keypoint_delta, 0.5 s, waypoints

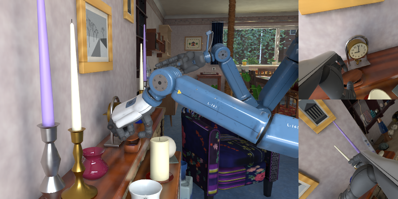R 94 22 1274, -78 28 -55, -55 11 83, 136, tips 21 -15 175, 30 148 177, 6 149 178, -18 150 173, -40 147 146. L -63 272 877, 4 91 42, 100 -1 -8, 26, tips 23 -34 155, 24 -99 157, 9 -64 89, -14 -61 80, -31 -59 73. Camera 315, 0 15 99, 100 0 0

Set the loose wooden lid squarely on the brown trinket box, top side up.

R500500500500500500500500500 L504508498483501502514500499t501489497i501510496m500500501r500500500l500500500
